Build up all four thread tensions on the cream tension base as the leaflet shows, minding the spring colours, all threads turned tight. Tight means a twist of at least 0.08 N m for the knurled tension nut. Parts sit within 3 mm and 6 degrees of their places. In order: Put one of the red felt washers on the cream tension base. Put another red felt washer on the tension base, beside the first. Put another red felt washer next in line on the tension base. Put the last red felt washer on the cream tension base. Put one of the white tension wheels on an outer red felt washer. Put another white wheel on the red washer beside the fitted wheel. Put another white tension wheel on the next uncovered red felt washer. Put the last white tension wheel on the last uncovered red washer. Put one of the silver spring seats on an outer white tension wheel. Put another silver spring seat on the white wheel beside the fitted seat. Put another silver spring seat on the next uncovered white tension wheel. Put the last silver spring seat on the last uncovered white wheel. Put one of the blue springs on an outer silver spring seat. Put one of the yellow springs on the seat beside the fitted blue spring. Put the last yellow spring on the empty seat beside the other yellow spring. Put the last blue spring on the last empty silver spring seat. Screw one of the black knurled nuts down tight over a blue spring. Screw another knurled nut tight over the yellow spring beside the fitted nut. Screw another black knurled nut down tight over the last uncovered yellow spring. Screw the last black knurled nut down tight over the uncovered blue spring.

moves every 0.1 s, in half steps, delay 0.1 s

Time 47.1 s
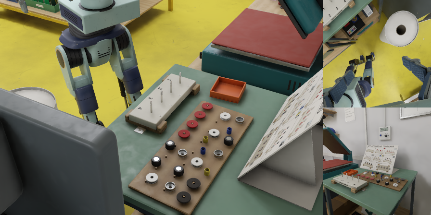C538 R410622537500600500421500439138e429532620

hold
R500494500
R500482500e500482500
R500472500e500468498
R500472500e502468498
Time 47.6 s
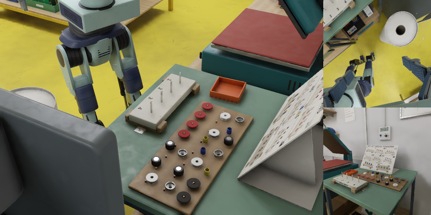C538 R410619537500600500421500439138e429531621

R500484500e500482500
hold
hold
hold
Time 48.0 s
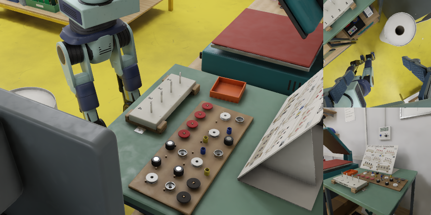C538 R410616538500600500421500439138e429526620

hold
B501499500
B509495501
B520489501
B533482502
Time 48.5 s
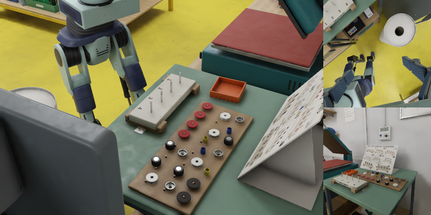C538 R410616535501600500421500439138e429526619

B543476502
R502502496 B549473503
B552471503
B551472503
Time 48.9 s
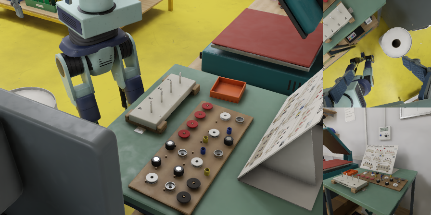C538 R414616513500600500421500438138e432526599

B548474503
B540478503
B531483502
B520489501
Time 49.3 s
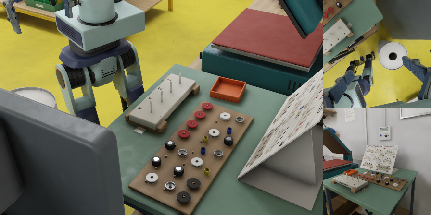C538 R419616490500600500422500437138e436526576

hold
hold
hold
hold
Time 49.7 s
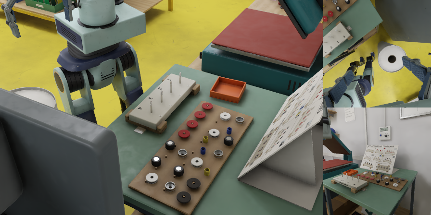C538 R420616487500600500422500437138e438526570

hold
hold
hold
R506504500500500500460
R518508501500502500460
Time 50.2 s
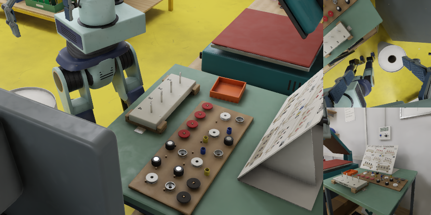C538 R420616487500600500422500437138e437526570

R540518502500504500460
R562528503500506500460
R584536504500506500460
R598540504500508500460
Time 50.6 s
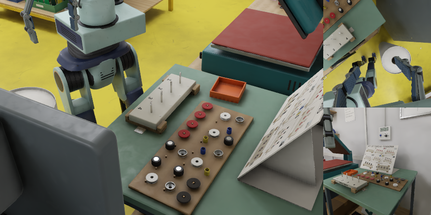C538 R428620488500600500420500440098e437526571

R602544505500508500461
R600544505500508498500
R600544505500510498500
R600544505500510498500
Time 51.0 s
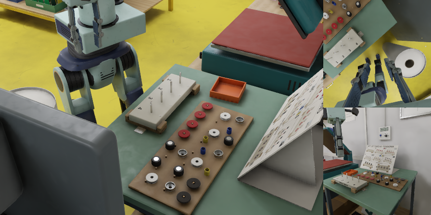C538 R450630489500600500417500445044e441526569

R604546505500508498500
R604544505498508498500
R600542503498508498500
R600544503500508498500
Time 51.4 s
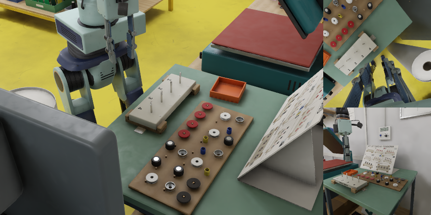C538 R472640491500600500413500451044e450528565

R600544503500508498500
R602544503500510498500
R600544505498510498500
R600544503498508498500e571528485
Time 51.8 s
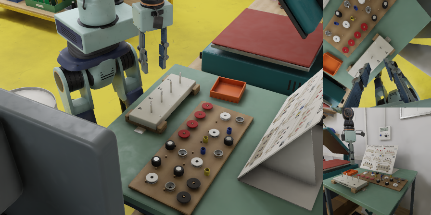C538 R495649493500600501410500457044e464532559

R602544503500508498500
R600544503500508498500
R596548504498508498500
R592552504498508498500
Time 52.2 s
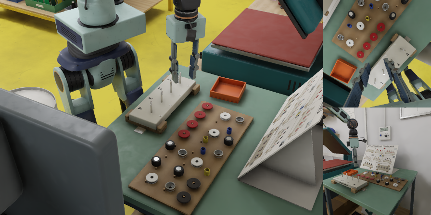C538 R517659495499600501407500463044e481539556

R574558503500508498500
R550562500500508498500
R524556499498506498500
R510546500498504498500
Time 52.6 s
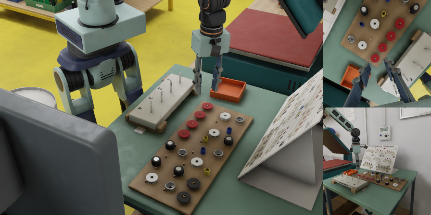C538 R534674496499600500405499470044e496550552

R502526500500502498500
hold
hold
hold
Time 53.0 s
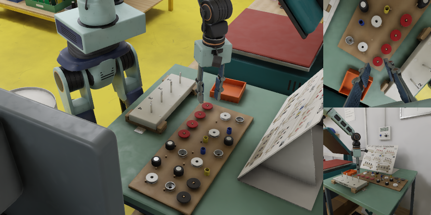C538 R534679496500600500404500471044e497552551

R498514500
R496528500
R498534500
R500528502
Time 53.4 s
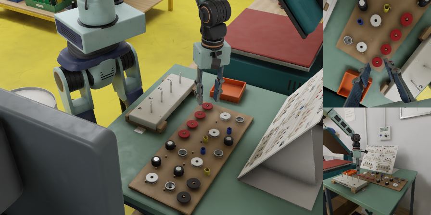C538 R534681496500600500404500471044e498553550

R500516500
hold
hold
R500500500500500500485
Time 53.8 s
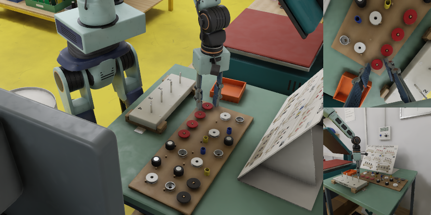C538 R534685496500600500404500471044e499555549

hold
hold
hold
hold
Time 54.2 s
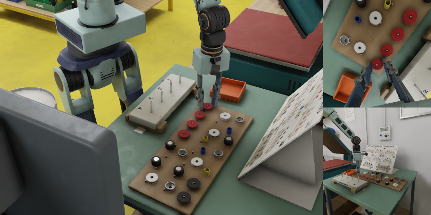C538 R534685496500600500404500471035e499555549

R500500500500500500493
R500500500500500500504
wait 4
R500482500
R500462500
R498438502
R496424506
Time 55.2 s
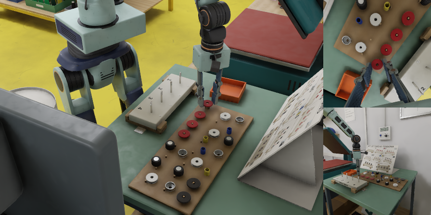C538 R534681496500600500404500471035e497553550

R485428521500500500500
R468442538
R453468556e456458546
R443488567
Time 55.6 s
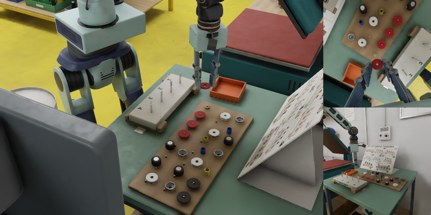C538 R529666502501600499404501471035e486541559

R443500569
R447500562
R460500546
R475500529
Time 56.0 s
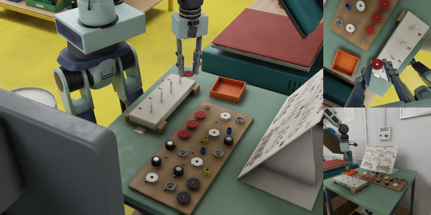C538 R518665514501600499404501471035e477535565

R489502513
hold
R500500500
hold
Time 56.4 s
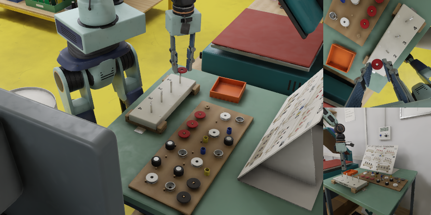C538 R514665518500600500404500471035e474534566

R500500502
R499504514
R495510524
R495514524
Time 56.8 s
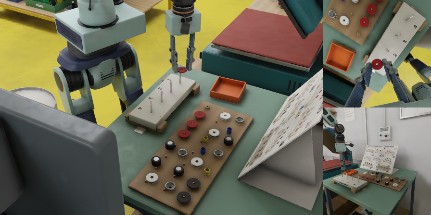C538 R514666521500600500404500471035e474533567

R497516516
R498518508
R500518502
R500522500
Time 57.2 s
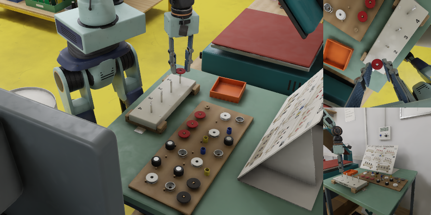C538 R513669523500600500404500471035e475534567

R500530500
R500534500
R500532500
R500532500
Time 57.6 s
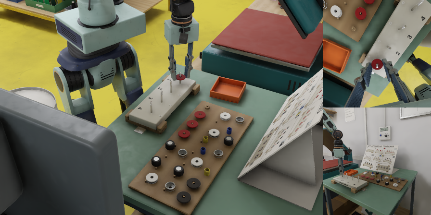C538 R513676523500600500404500471035e479536565

R500528500
R500516500
R500504500
hold
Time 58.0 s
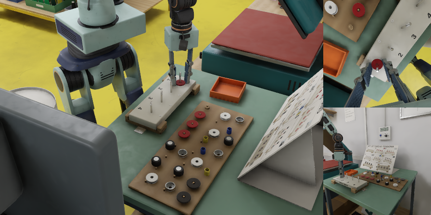C538 R513681523500600500404500471035e483539563

hold
R500500500500500500510
R500500500500500500509
hold
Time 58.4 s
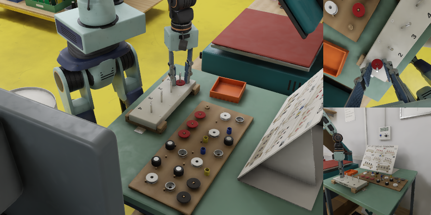C538 R513681523500600500404500471039e483539563

hold
hold
hold
R500480500
R500458498
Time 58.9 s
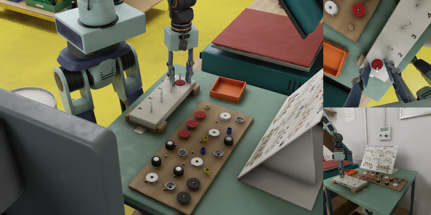C538 R513679523500600500404500471044e482538564

R502442494
R507442484
R516460455
R523484429
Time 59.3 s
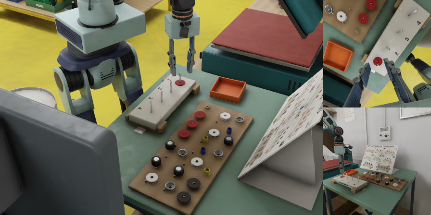C538 R515668518501600500404501471044e476535565

R530498411
R532502404
R532506404e550542452
R532512406
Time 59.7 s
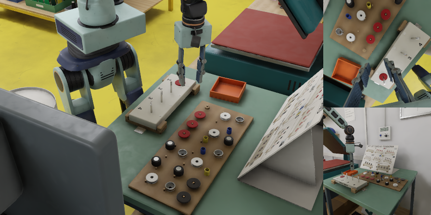C538 R521668501500600501404500471044e484540558

R526528423
R517542443
R511546469
R503542488
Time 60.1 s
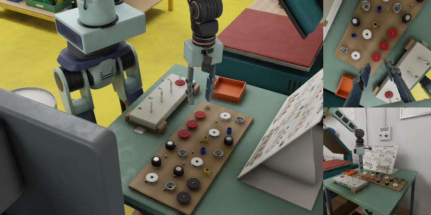C538 R527674486500600501404500471044e493550547

R500524498
hold
hold
hold
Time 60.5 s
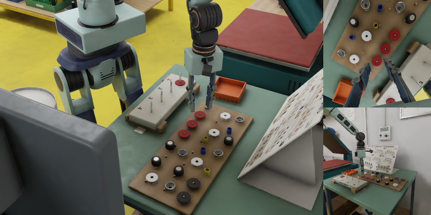C538 R527679485500600500404500471044e495553545

hold
R502514500500506500500
R502528500500508500500
R502532500
R500528500500502500500
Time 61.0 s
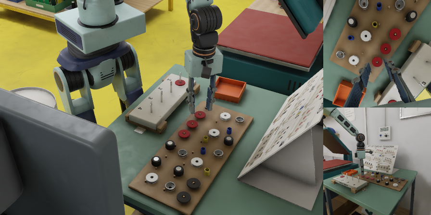C538 R527682485500600500403500474044e496555544

R500516500
hold
hold
R500500500500500500485
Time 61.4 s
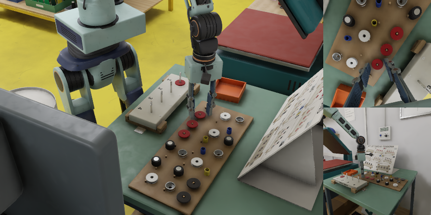C538 R527685485500600500403500475044e498557543

hold
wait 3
R500500500500500500493
R500500500500500500504
hold
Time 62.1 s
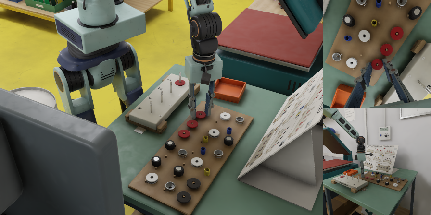C538 R527685485500600500403500475035e498557543

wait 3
R500484500
R500464500
R498438502
R496422504
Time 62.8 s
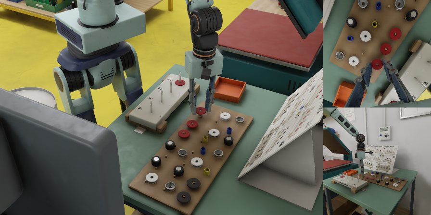C538 R527678485500600500403500475035e495553545

R483426519
R466442536
R448468552
R439488563
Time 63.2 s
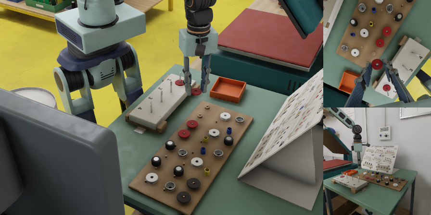C538 R522665490501600499403501475035e488545551

R439498565
R443500561
R458502544
R473500527
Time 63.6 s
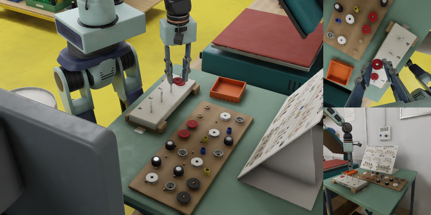C538 R509665503501600500403501475035e477536559

R489500513
hold
hold
R496506510
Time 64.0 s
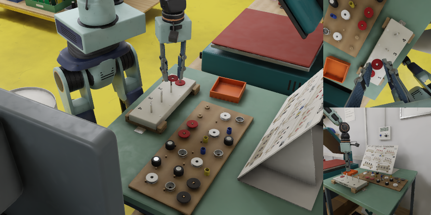C538 R506665506500600500403500475035e474535561

R493512522
R493516522
R497518512e510504506
R500518504e516506501
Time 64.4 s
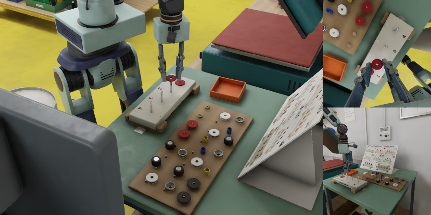C538 R505668509500600500403500475035e474534561

R500518502
R498522500
R500528500
R500534500
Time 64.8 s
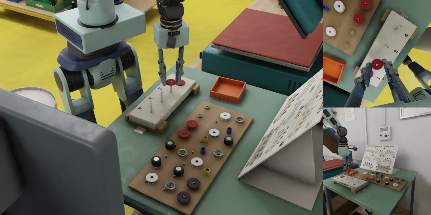C538 R505672510500600500403500475035e477536561

R500534500
R498530500
R498526500
R500516502
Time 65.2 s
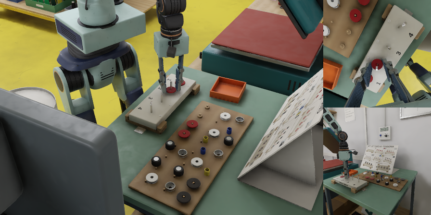C538 R505679510500600500403500475035e481539557

hold
hold
R500500500500500500510
R500500500500500500509
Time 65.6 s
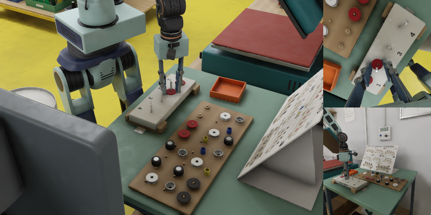C538 R505681510500600500403500475036e482540556

R500500500
hold
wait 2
R500480500
R500460498
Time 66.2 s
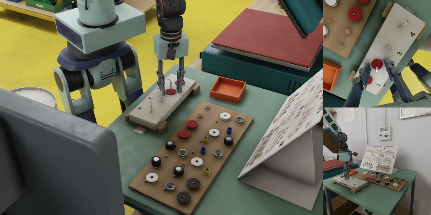C538 R505681510500600500403500475044e482540556

R504444494
R507440484
R516458459
R525484435
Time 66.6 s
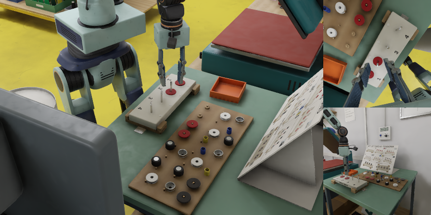C538 R506670508501600500403501475044e476536560

R534498414
R536502406
R536506404
R534514412
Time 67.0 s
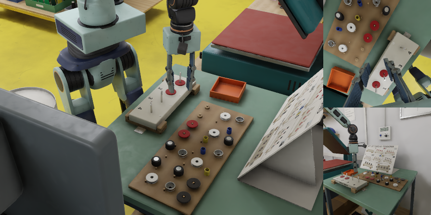C538 R513667491500600500403500475044e484542552

R531530427
R522544447
R511546471
R503538488
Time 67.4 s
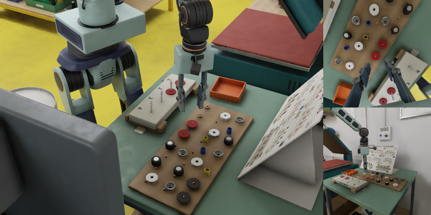C538 R520674475500600501403500475044e492553540

R502522498
hold
R500500500
hold
